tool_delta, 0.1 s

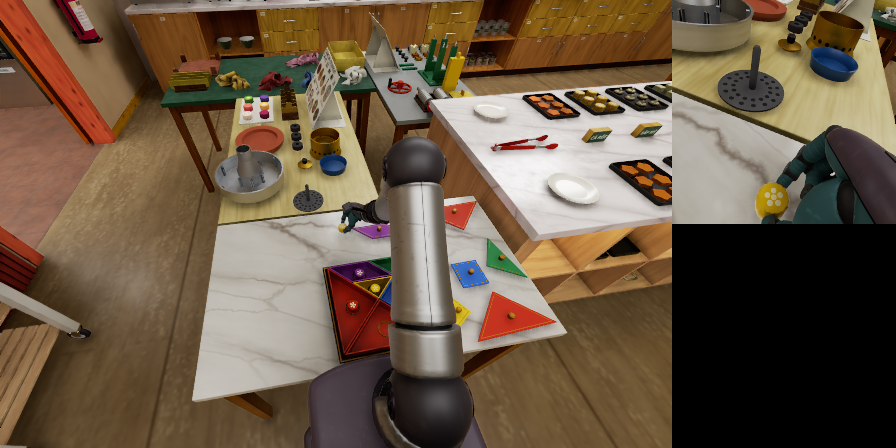R 31 772 645, -38 92 -6, -16 0 99, 16, tips 15 25 124, 15 66 126, 7 44 67, -10 41 60, -21 40 54. Base. Camera 825, 0 76 64, 100 0 0

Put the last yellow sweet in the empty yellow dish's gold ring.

R506480463500500500485t500506499i500494499m500500500r500500500l500500501 B500500500
